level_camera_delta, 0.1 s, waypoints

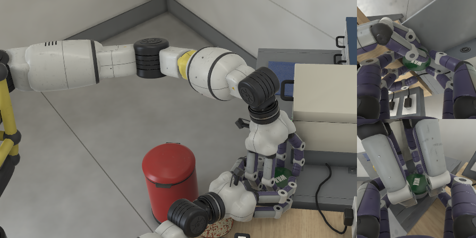R 167 1304 1054, 78 27 56, 58 0 -81, 71, tips 29 -48 235, 29 48 235, -29 52 235, -29 -52 235. L 177 1306 1063, 17 98 -14, 64 0 77, 74, tips 30 50 234, 29 -49 234, -29 -44 233, -29 44 233. Camera 1353, -7 69 72, 100 10 0

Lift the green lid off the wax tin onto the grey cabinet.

R500502500500500500501t500500500i500500501m500469492r500531493 L500494500500500501485t499484496i500523494m500515496r500485497
